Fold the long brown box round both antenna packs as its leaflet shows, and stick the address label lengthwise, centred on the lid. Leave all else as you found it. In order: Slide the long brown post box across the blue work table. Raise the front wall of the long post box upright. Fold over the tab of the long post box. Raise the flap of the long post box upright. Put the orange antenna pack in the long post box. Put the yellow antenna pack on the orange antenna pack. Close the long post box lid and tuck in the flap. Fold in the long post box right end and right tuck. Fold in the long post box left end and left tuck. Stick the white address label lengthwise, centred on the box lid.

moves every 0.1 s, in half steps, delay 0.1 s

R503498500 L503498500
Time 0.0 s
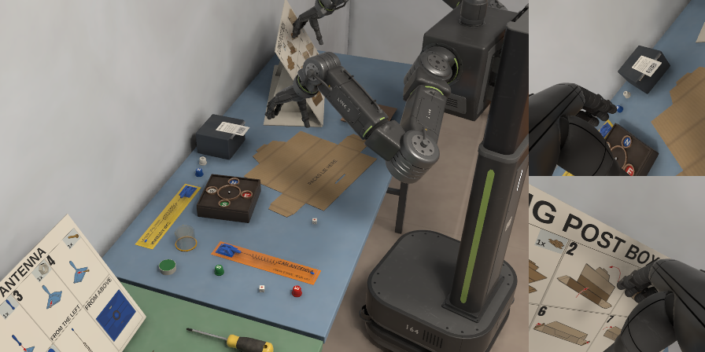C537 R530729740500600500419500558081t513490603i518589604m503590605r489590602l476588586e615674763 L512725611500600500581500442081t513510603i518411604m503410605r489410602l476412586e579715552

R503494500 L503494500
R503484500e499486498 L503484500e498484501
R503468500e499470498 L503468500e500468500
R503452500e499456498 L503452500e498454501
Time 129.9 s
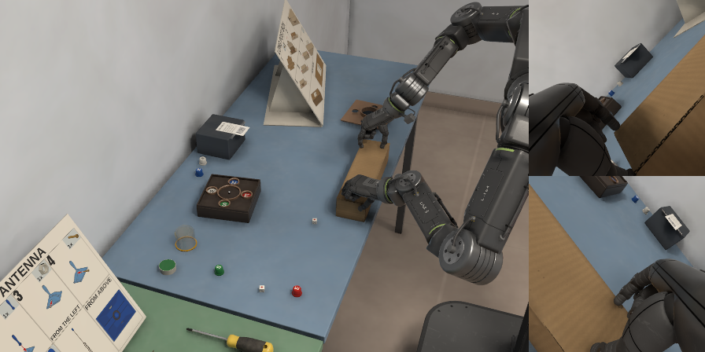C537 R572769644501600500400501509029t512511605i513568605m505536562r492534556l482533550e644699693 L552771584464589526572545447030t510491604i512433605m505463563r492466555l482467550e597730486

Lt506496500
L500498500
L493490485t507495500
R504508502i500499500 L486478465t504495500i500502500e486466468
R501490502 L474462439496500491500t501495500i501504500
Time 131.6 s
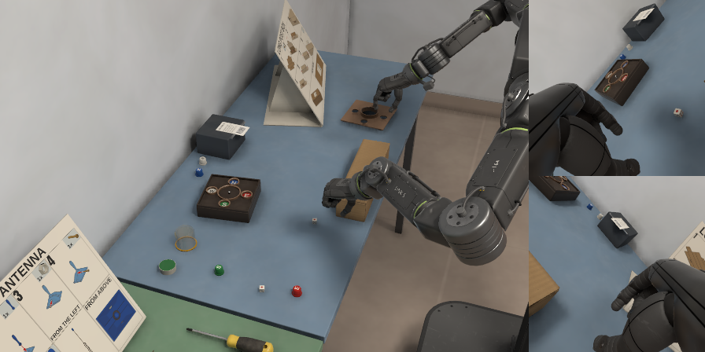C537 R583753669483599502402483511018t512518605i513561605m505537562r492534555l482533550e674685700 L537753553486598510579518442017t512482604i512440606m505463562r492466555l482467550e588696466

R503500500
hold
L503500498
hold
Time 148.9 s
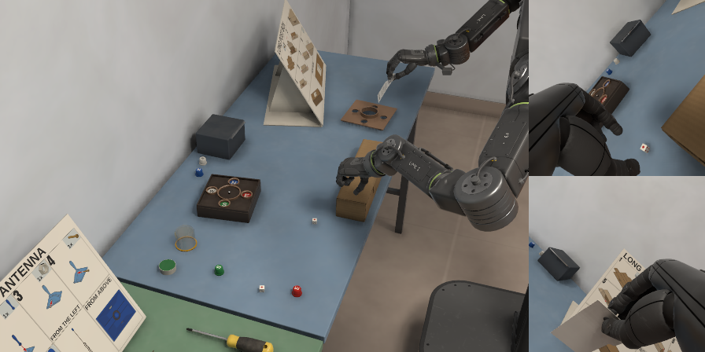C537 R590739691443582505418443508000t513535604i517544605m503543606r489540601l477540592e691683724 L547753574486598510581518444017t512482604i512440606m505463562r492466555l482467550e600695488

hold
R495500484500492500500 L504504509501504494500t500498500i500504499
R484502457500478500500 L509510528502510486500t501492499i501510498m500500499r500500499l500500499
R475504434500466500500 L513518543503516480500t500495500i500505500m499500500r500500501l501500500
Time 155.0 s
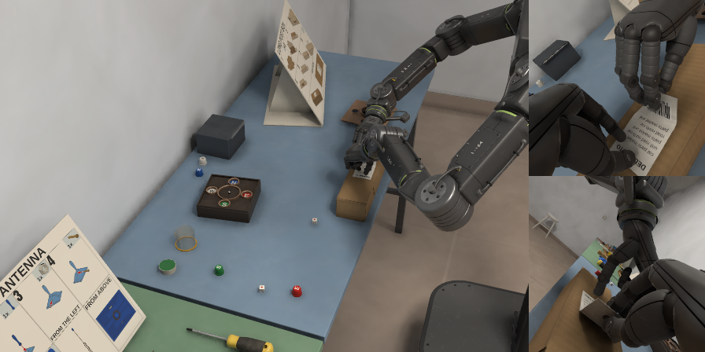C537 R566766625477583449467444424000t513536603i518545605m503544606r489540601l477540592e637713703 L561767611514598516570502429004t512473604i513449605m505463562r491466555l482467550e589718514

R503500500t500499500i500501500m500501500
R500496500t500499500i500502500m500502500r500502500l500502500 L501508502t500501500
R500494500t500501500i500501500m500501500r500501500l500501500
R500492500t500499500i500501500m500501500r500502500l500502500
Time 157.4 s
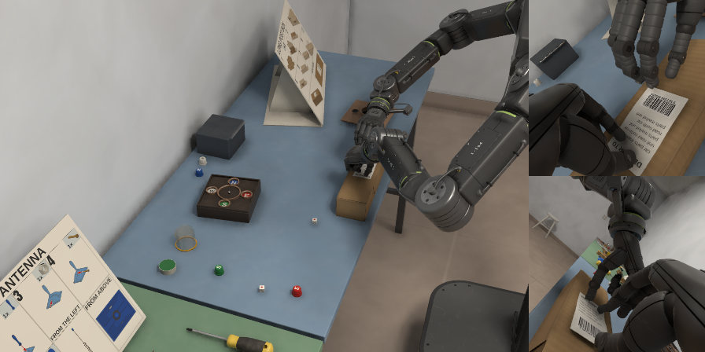C537 R568763630477583449467444424024t513521605i518557605m503558605r489558602l476560592e641709708 L561769611514598516570502429004t513473604i513448605m505463562r491466555l482467550e589719515

R541444570500504500500r500501500l500501500
R552450581500506500500t500496500i500504500m500504500r500504500l500504500
R562458591499508498500t500499500i500501500m500501500r500501500l500501500
R568464596499510498500t500494500i500506500m500506500r500505500l501506500
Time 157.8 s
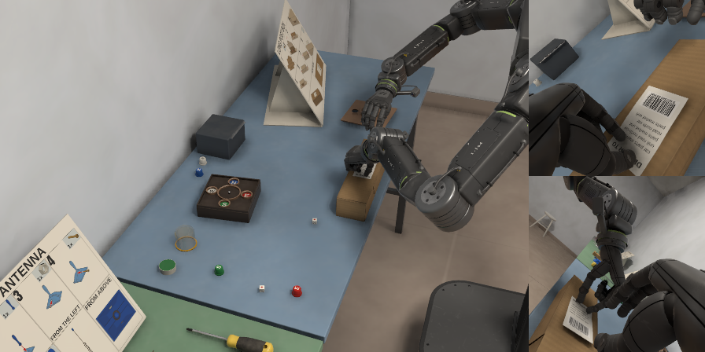C537 R575753643476583450465444425028t513519605i518560605m503560605r489560602l476562592e651701716 L561769611514598516570502429004t513473604i513448605m505463562r491466555l482467550e590719515

R571468597499510498500t500495500r500505500
R557476575500508500500 Lt497505501
R533486543
hold
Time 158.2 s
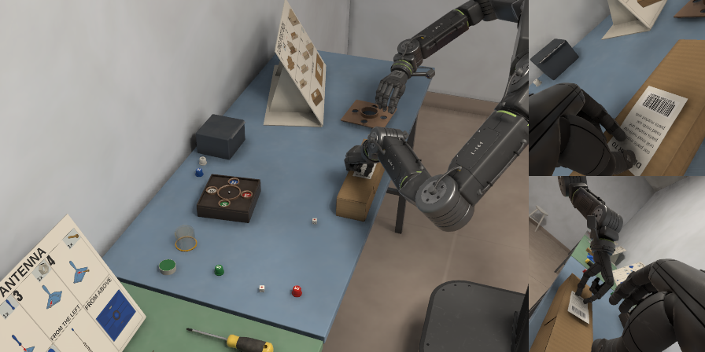C537 R586747659473583451460444427039t513514605i518565605m503565605r489566602l477567592e668694723 L561769611514598516570502429004t512473604i513448605m505463562r491466555l482467550e590719515

R501500502
hold
hold
hold
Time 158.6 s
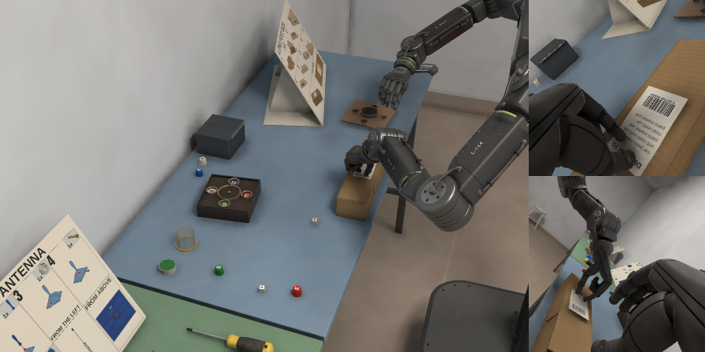C537 R588747661473583451460444427040t513513605i518565605m503566605r489566602l477567592e670693723 L561769612514598516570502429005t512473604i513448605m505463562r491466555l482467550e589719515

hold
R500500497 Lt498505502
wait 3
L502508496497500502500
L504500499488500511500t498506500e494502509
L505492504480500520500
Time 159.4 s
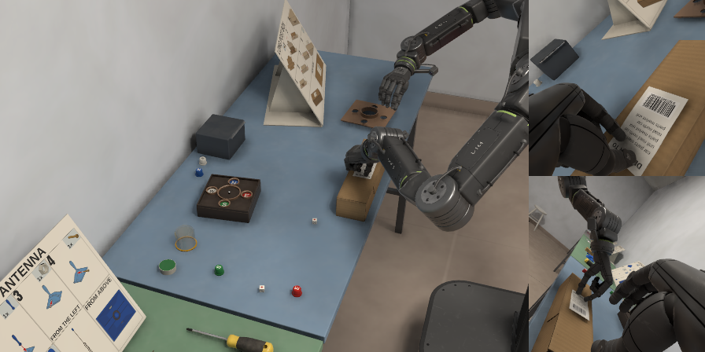C537 R588747661473583451460444427040t513513605i518565605m503566605r489566602l477567592e670693723 L561768611514598516570502429004t513473605i513448605m505463562r491466555l482467550e589719515

L507486512478500524500
L511484522481500522500t499502500
L517490535488500514500t501497499
L520500545t502496499
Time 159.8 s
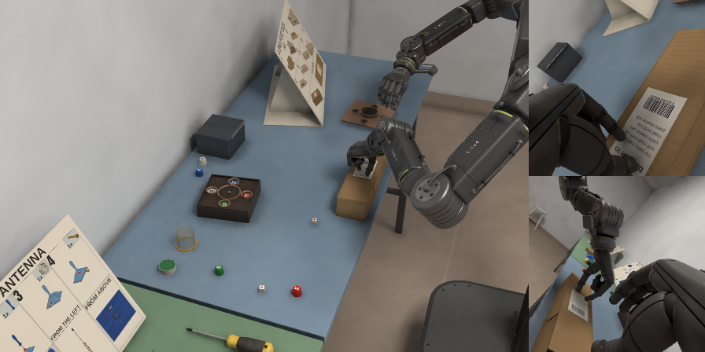C537 R588747661473583451460444427040t513513605i518565605m503566605r489566602l477567592e670693723 L561767613502600504570502428010t511478605i513448605m505463562r491466555l482467550e588721519

L516512538t502496499
L509520521t501498500
L504518505
L502508499
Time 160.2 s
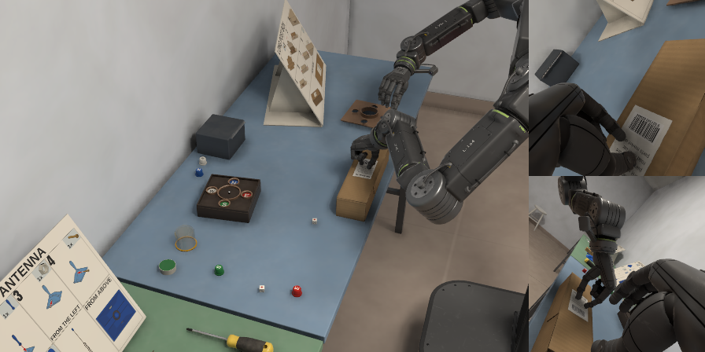C537 R588747661473583451460444427040t513513605i518565605m503566605r489566602l477567592e670693723 L564768620499600501570502428006t512474604i513448605m505463562r491466555l482467550e588724526

L502496499t500497499i500503499
L502486503t501493498i501508498m500500498r500500498l500500499
L507482520t501490497i501511497m500500497l501500498
L514486532t500502501i499497501m500500501r500500501l501500500
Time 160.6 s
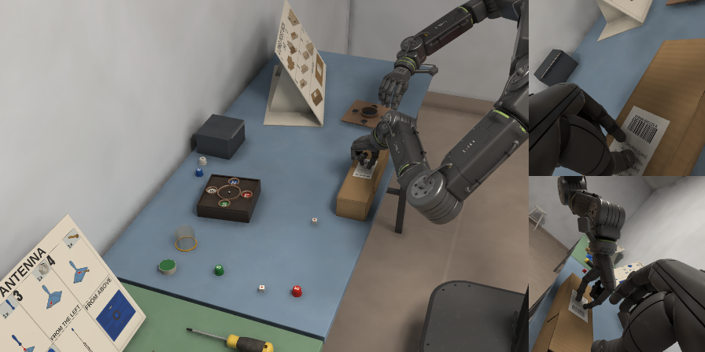C537 R588747661473583451460444427040t513513605i518565605m503566605r489566602l477567592e670693723 L564768620499600501570502428003t512472604i513449605m505463562r491466555l482467550e587725527

R503498498 L517496535m500500502
L513506527i499493502m500500502
L509514516l500500501
L505520506
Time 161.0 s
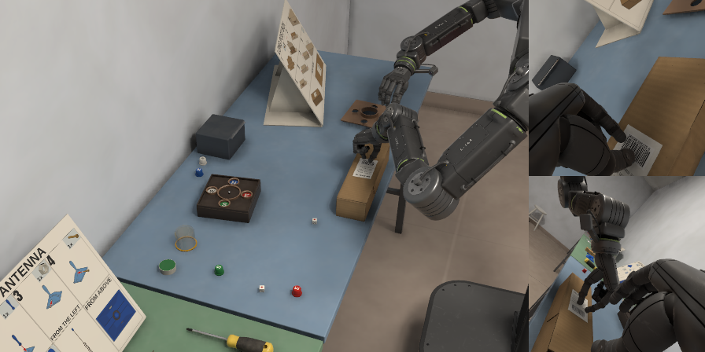C537 R588747661473583451460444427040t513513605i518565605m503566605r489566602l477567592e670693723 L566767625499600501570502428002t513471604i513450605m505463562r491467556l482467550e587726532

L502516499
L500506497e497496500
L500488497e492492499
L500472497e487488500
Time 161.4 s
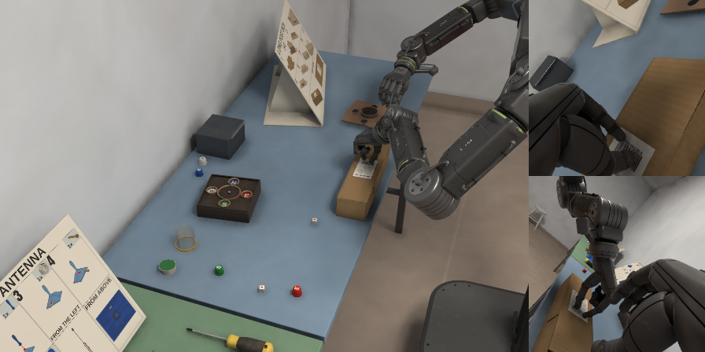C537 R588747661473583451460444427040t513513605i518565605m503566605r489566602l477567592e670693723 L567769626499600502570502428004t512472604i513448606m505463562r491466556l482467550e588727533

L502470499t500501500
hold
L503492498
hold
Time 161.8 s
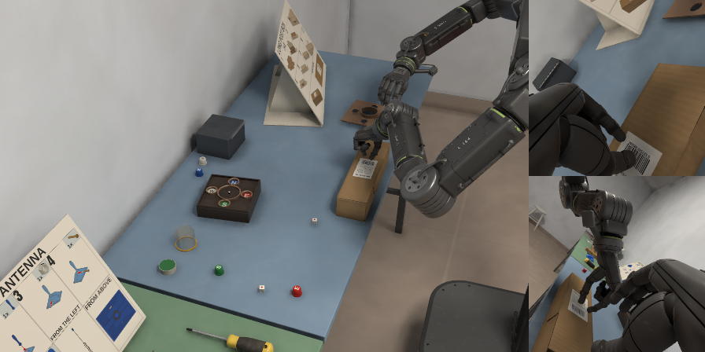C537 R588747661473583451460444427040t513513605i518565605m503566605r489566602l477567592e670693723 L566765626499600501570502428005t512473604i513448606m505463562r491466556l482467550e586725533

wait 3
L500500497
hold
hold
L497480487501498502500i500499500
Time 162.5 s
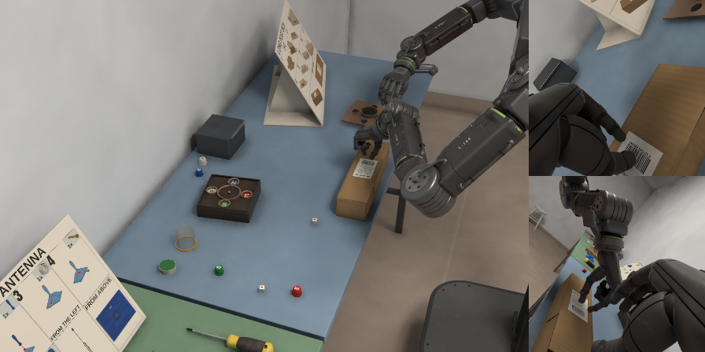C537 R588747661473583451460444427040t513513605i518565605m503566605r489566602l477567592e670693723 L566765626499600501570502428005t512473604i513448606m505463562r491466556l482467550e586725533

L492464473t500503500i499497500
L481460442502494503500
L469470413505492506500
L462480393506488508500t500504500i500496500
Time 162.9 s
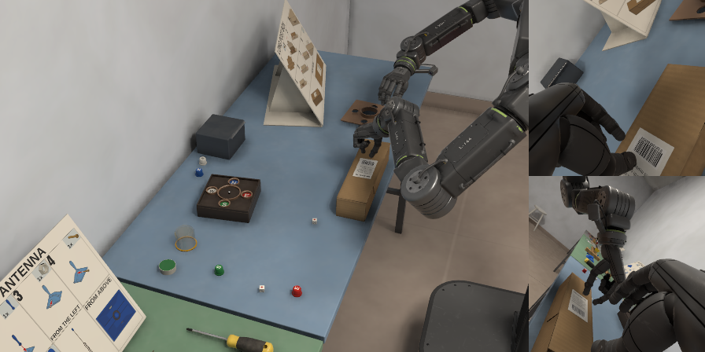C537 R588747661473583451460444427040t513513605i518565605m503566605r489566602l477567592e670693723 L565760622498600502571503429008t512475604i513447606m505463562r491466556l482467550e585723529

L458484386506488508500t500502500i500498500
L458484386506488508500t500505500i500494500
L460484388506490508500t500502500i500498500e528432401
L458484389506490508500t501506500i500494500
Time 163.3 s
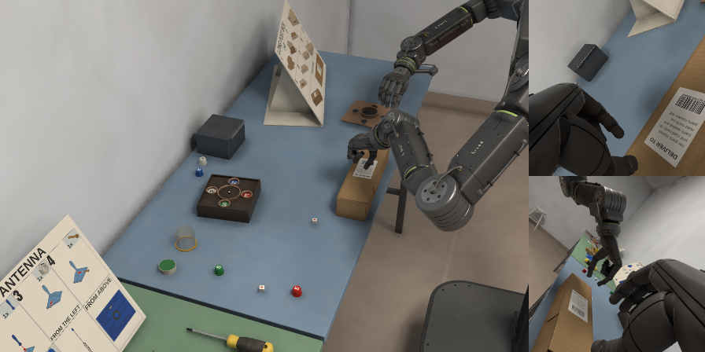C537 R588747661473583451460444427040t513513605i518565605m503566605r489566602l477567592e670693723 L558757603493600506575509435012t512478604i513443606m505463562r491466556l482467550e590716510

L460484388505488506500t501502500i500498500
L460484388505488506500t500507500i500493500
L463484395505488506500t500505500
L474488427
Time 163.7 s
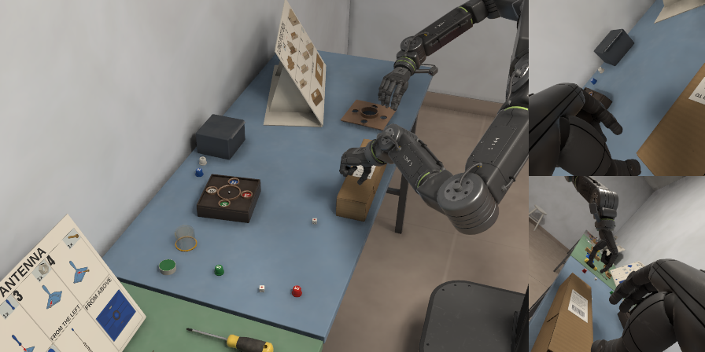C537 R588747661473583451460444427040t513513605i518565605m503566605r489566602l477567592e670693723 L550754584488599509579515440019t513483604i513438606m505463562r491466556l482467550e596703494

L487494463502496503500
hold
hold
hold
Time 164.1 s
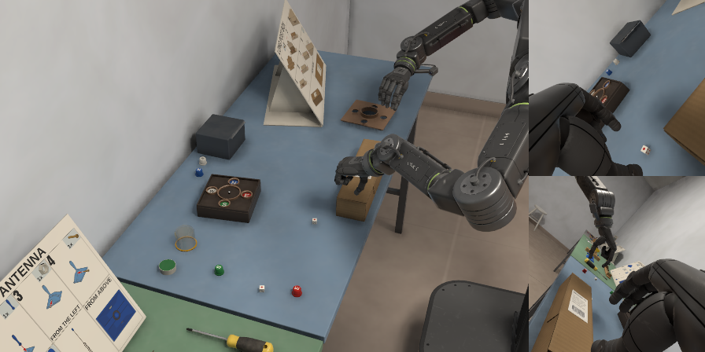C537 R588747661473583451460444427040t513513605i518565605m503566605r489566602l477567592e670693723 L547753575486598510581518443026t513487604i513434606m505463562r491466556l482467550e599696489

hold
hold
hold
L503500500
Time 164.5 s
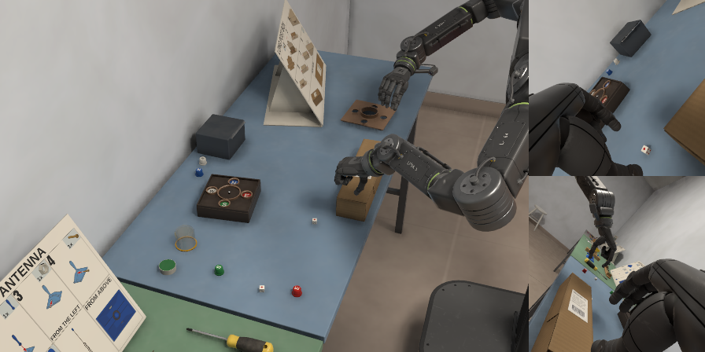C537 R588747661473583451460444427040t513513605i518565605m503566605r489566602l477567592e670693723 L547753575486598510581518443026t513487604i513434606m505463562r491466556l482467550e599696489

hold
hold
L503498500
hold
